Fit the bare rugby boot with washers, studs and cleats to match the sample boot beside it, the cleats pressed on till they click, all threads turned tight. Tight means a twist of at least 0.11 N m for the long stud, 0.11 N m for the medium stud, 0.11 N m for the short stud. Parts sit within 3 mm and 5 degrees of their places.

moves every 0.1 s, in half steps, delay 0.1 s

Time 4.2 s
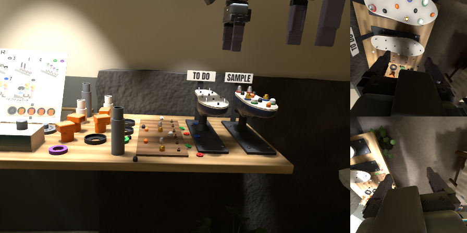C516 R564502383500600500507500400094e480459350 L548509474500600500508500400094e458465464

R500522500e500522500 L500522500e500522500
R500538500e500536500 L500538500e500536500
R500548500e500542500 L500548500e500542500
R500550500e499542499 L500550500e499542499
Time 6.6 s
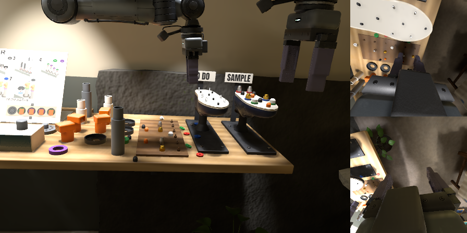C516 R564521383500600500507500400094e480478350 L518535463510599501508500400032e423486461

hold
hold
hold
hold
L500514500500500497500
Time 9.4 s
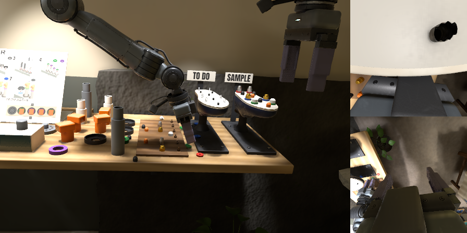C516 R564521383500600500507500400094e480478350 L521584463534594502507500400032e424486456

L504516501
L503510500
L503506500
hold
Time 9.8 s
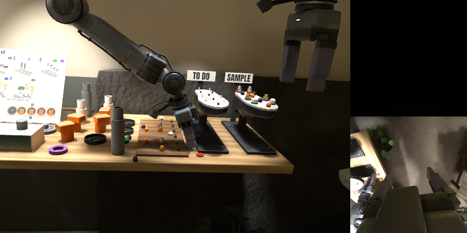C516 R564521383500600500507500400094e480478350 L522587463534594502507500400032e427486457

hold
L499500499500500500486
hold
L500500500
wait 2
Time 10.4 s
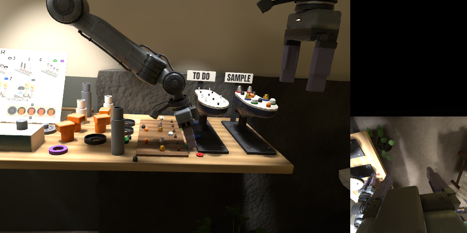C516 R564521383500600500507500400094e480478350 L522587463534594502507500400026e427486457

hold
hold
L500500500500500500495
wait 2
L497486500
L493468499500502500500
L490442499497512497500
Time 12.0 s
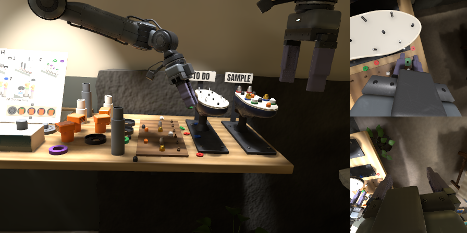C516 R564521383500600500507500400094e480478350 L520553461545586477464494407022e414484459

L537444503493532479500
L551470509493526482500
L552494510496520484500
L535510507499512490500
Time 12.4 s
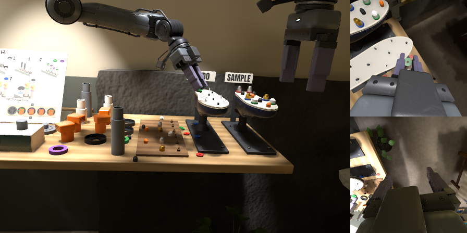C516 R564521383500600500507500400094e480478350 L528539462550576459438498421022e422485468

L514516503
L503512500500502500500
hold
hold
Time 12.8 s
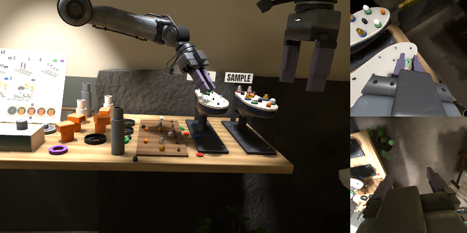C516 R564521383500600500507500400094e480478350 L532541463551573455434500425022e427485472

hold
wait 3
L500502500
L500506500499500499500e501502490
L500508500e501502490
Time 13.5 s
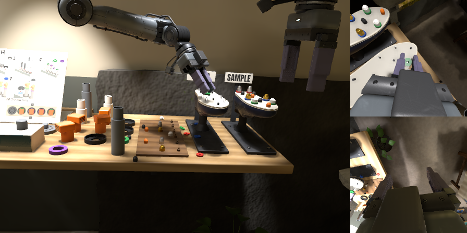C516 R564521383500600500507500400094e480478350 L533542463551573455434500425022e427485472

L501508499e500500497
L500508500
L500510500
L500510500
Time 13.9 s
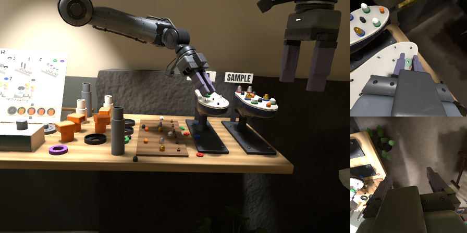C516 R564521383500600500507500400094e480478350 L533543463551573454434500425022e427486471

L500508500
L500508500
L500510500
L500510500
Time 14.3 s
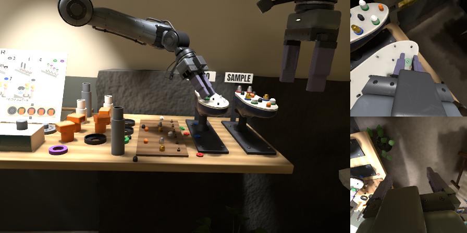C516 R564521383500600500507500400094e480478350 L533546463551573454434500425022e427486471

L500508500
L500506500
hold
hold
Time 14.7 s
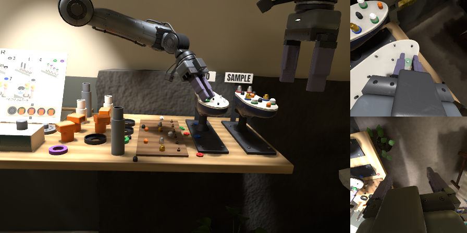C516 R564521383500600500507500400094e480478350 L533547463551573454433500425022e427486471

L499502501500500500510
L499502501500500500507
hold
L500502500
L501492499
L500478500
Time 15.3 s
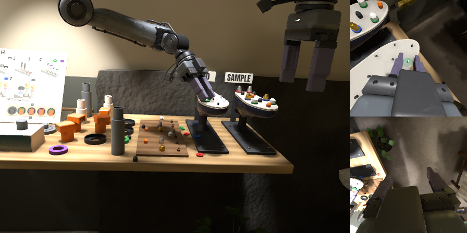C516 R564521383500600500507500400094e480478350 L533547463551573454433500425029e427486471

L486468508500496503500
L462462518501492507500
L445476532503486511500
L439504546503478517503e456492493
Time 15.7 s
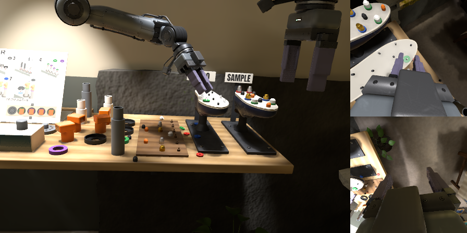C516 R564521383500600500507500400094e480478350 L529541465551574456436499423029e423485471

L447530558504472521500e468494490
L462550566506468523500e483496494
L476560572507466521500e494500497
L486564573507464521500
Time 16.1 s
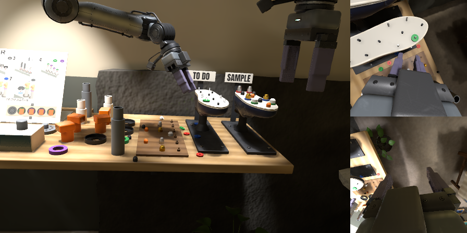C516 R564521383500600500507500400094e480478350 L517546478547583469454493412032e416484470

L491566571507462518500
L495566572508460517500
L494568571510462516500
L498568569510466513500
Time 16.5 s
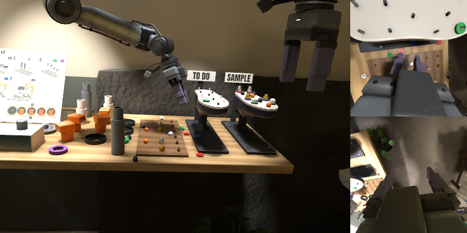C516 R564521383500600500507500400094e480478350 L515561494540590486482493402032e418484470

L500566559510470510500
L504558547508476506500
L506546528506486503500
L507530513504494501500
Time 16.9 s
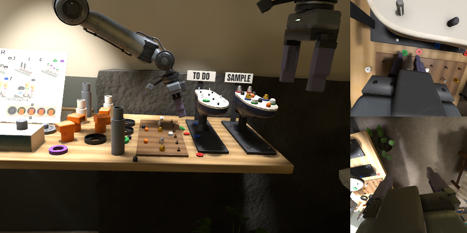C516 R564521383500600500507500400094e480478350 L515575507535594500505499400032e424485473

L507516504
hold
hold
hold
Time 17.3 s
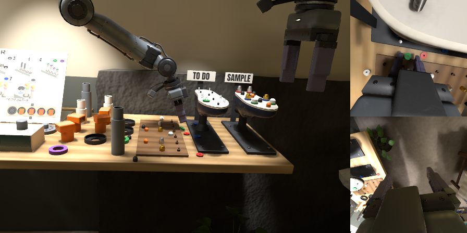C516 R564521383500600500507500400094e480478350 L516580509534594503508500400032e426485475

hold
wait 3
L503508500
L506518500
L507522501499500499500
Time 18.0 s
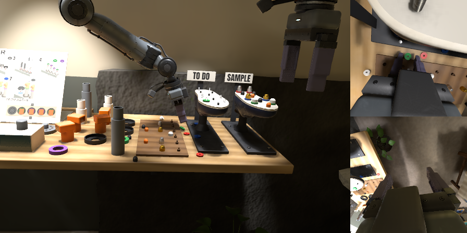C516 R564521383500600500507500400094e480478350 L516580509534594503508500400032e427485475

L507524501
L507520501
L506516500
L504510499
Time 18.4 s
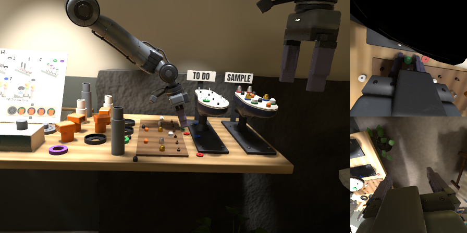C516 R564521383500600500507500400094e480478350 L518585509535594502508500400032e431485476

L503506500
hold
hold
L499500499499500501486
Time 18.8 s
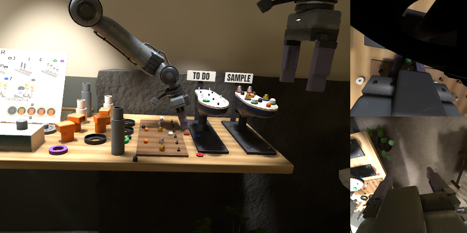C516 R564521383500600500507500400094e480478350 L519587509535594503508500400032e432485476

hold
hold
hold
hold
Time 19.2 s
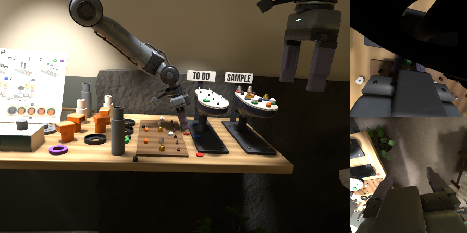C516 R564521383500600500507500400094e480478350 L519587509534594502508499400032e433485476

hold
hold
L500500500500500500495
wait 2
L497488500
L494472497
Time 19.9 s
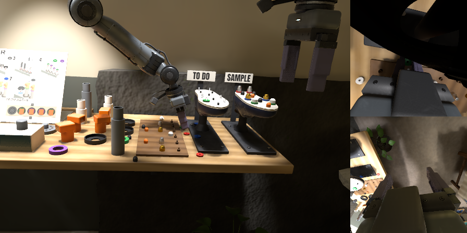C516 R564521383500600500507500400094e480478350 L519587509534594502508499400022e433485476

L493450484500502497500
L493430470499506493500
L495418460497510492500
L497414452497514489500e454496462
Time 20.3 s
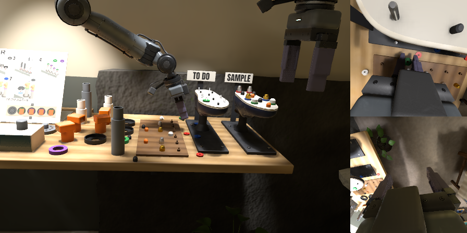C516 R564521383500600500507500400094e480478350 L517574504537593500505499400022e424485473

L502412448497516486500
L505414445496516484500
L510416445496516484500
L520420444497516483500
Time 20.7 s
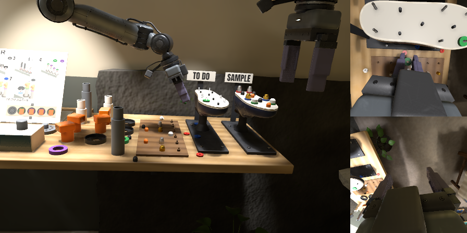C516 R564521383500600500507500400094e480478350 L517554493546588494493497400022e415484465

L537428444499516482500
L554438444499518482500
L570454442497516483500
L578470442497514483500
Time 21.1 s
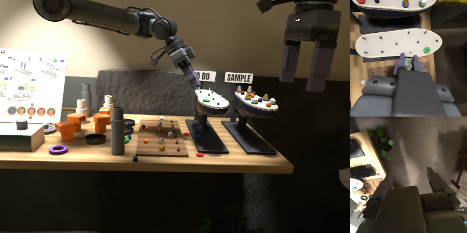C516 R564521383500600500507500400094e480478350 L526540480556582486480497402022e414484462

L579486444499514484500
L577498449500512486500e545508489
L564508459500508489500
L545516469501504493500
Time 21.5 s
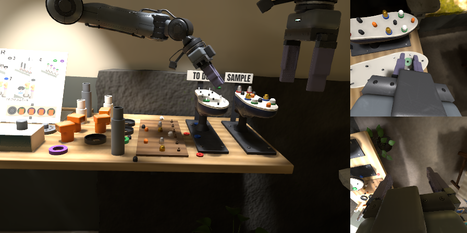C516 R564521383500600500507500400094e480478350 L544537468563575480471499404022e423486460

L523520486501502496500
L507518496500502497500
L500510500
hold
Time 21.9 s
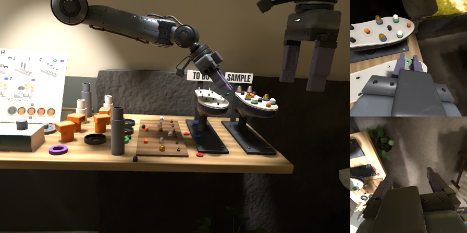C516 R564521383500600500507500400094e480478350 L548541465565573479469500405022e427486460

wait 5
L500502500
L500506500
L501508499
L501508499
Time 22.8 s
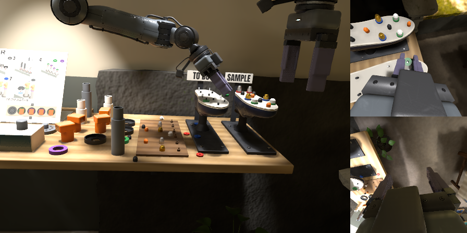C516 R564521383500600500507500400094e480478350 L548542465565573479469500405022e427486460

L500508500
L500510500
L500510500
L500510500
